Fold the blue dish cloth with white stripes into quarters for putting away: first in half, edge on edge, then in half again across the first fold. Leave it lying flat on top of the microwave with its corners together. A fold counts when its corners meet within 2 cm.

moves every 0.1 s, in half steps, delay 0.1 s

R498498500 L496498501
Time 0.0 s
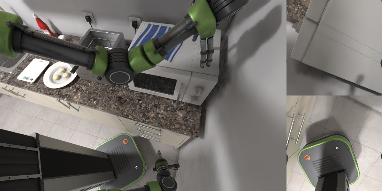C561 R510711254505600508522506403126t500425646i512574647m488574647e434617221 L549595358512599501489500599126t500575645i512426647m488426647e470582330

R498494500 L496494501
R498484500e502484500 L496482501e502482502
R498474500e502474500 L498472500e502472500
R498472500e504470501 L498472500e500470500
hold
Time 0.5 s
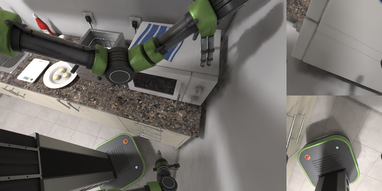C561 R510708254505600508522506403126t500425646i512574647m488574647e434614221 L549592358512599501489500599126t500575645i512426647m488426647e470579330

hold
hold
hold
R499494504502496500500t500501500i500499500m500499500 L496500503502496498500t500499500i500501500m500501500
R500486510502492500500t500503500i500497500m500497500 L497502505506492497500t500497500i500503500m500503500
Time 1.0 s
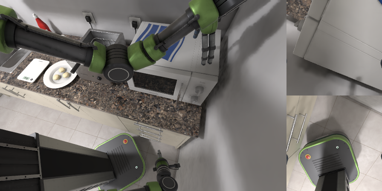C561 R510707254505600508522506403126t500425646i512574647m488574647e435613221 L549591358511599501489500599126t500575645i512426647m488426647e470578330

R499472522506484499500t500506502i500495501m500495501 L495506509511482494500t500494503i500505502m500505502
R501460532508476499500t500503500i500498500m500498500 L498510510517474491500t500497500i500503500m500503500
R500450540510468498500t500505501i500496501m500496501 L496512515523468488500t500495501i500504501m500504501
R501444544510464498500t500514503i500489503m500489503 L497512517526466486500t500485503i500511503m500511503
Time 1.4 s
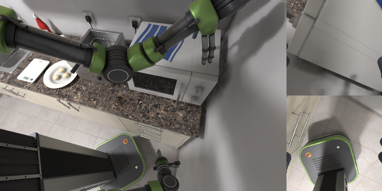C561 R510703257504599510529509405123t500430647i512570647m488570647e435614220 L549592360514599507481495598124t500571647i512430648m488430648e469579329

R501440546510464497500t500502499i500497499m500497499 L495510519528466484500t500498499i500503499m500503499
R499440547512464496500t500500498i500499498m500499498 L495508519528466482500t500501498
R499438545512466496500t500497498i500501498m500501498 L495504517527468480500t500503497i500498498m500498498
R497436545512466496500t500502499i500498499m500498499 L493502517527470476500t500499499i500502499m500502499
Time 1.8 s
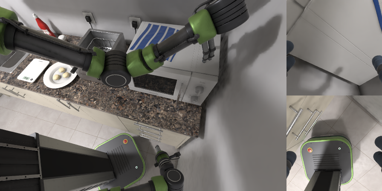C561 R511693265503598518550514415112t500435646i512564647m488564647e438614220 L549594363520594527459483589113t500565646i512436647m488436647e467582325

R497436543509468495500t500503500i500496500m500496500 L493500517526470474500t500497499i500504499m500504499
R498436543511468492500t500503500i500496500m500496500 L492496515524472472500t500496500i500504500m500504500
R498434543511470490500t500504500i500495500m500495500 L492496513522472470500t500496500i500504500m500504500
R501432544511472490500i500495500m500495500 L492494513521474468500t500495501i500504501m500504501
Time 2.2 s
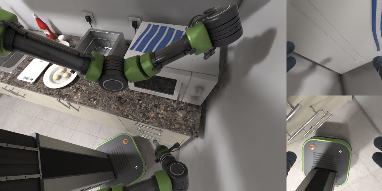C561 R510684272503597523564516425106t500438646i512561647m488561647e439614220 L549594366527586543443478579106t500562646i512439647m488439647e465585324

R501430544511472490500t500504500i500495500m500495500 L492494513519476465500t500484501i500513501m500513501
R501430544512474488500t500504500i500495500m500495500 L492492513517476463500t500496500i500504500m500504500
R501430544512476486500i500495500m500495500 L492490511514478459500t500498499i500503499m500503499
R501428546514478486500t500504500i500495500m500495500 L490490512512478458500t500496500i500503500m500503500
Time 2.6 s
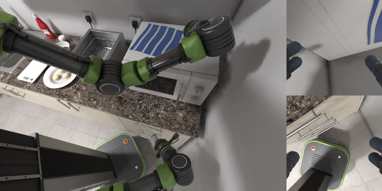C561 R511671280505595530577516439094t500443646i512554647m488554647e442614220 L548592369536573557427484566088t500552646i512447647m488447647e461589322

R501428548514480484500t500504500i500496500m500496500 L488492512509478456500t500483499i500513500m500513500
R503426548514482484500i500495500m500495500 L488490512507478454500t500496500i500504500m500504500
R503426548515484481500t500504500i500495500m500495500 L486490512505478453500t500498499i500502499m500502499
R504424550515486481500t500508500i500495500m500495500 L486490512503480451500i500501500m500501500
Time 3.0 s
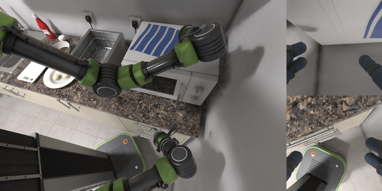C561 R512661287509592537584513448086t500447646i512549647m488549647e443614220 L547591371544561565418498557071t500543646i512455647m488455647e458592322

R502424550517488481500t500504500i500496500m500496500 L484490515498480450500i500502500m500502500
R502424550517488481500t500504500i500495500m500495500 L484490517496482448500t500498500i500504500m500504500
R502424552517490481500t500504500i500495500m500495500 L482492517494482446500t500496500i500502500m500502500
R502422552517492481500i500495500m500495500 L483492519491482445500t500489499i500507499m500507499
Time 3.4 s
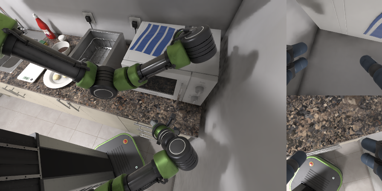C561 R513647297517586547590507456073t500453646i512543647m488543647e446614221 L545589374553546571415526546071t500544645i512456647m488456647e452597322

R500422555520492483500t500504500i500496500m500496500 L483494519490482445500t500498500i500502500m500502500
R500424553520494483500t500504500i500495500m500495500 L483492521486482446500t500489499i500510499m500510499
R500426553520494483500t500504500i500495500m500495500 L485494521484482446500t500500501i500503500m500503500
R502426552520496483500t500504500i500495500m500495500 L485494523481482444500t500494500i500505500m500505500
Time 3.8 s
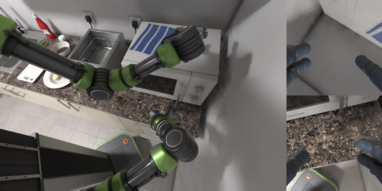C561 R514635305522580556592502460064t500457646i512539647m488539647e447615222 L543588377558534574422551537059t500537645i512461646m488461646e448599323

R500428553522496483500t500505500i500495500m500495500 L486498524479482444500t500486497i500510499m500510499
R500430553522496483500t500505500i500495500m500495500 L488498526477484445500t500497500i500502500m500502500
R500434553520496485500t500505500i500495500m500495500 L490500526475484445500t500490498i500509499m500509499
R500436555520498485500t500505500i500495500m500495500 L492502528473484443500t500503502i500502501m500502501
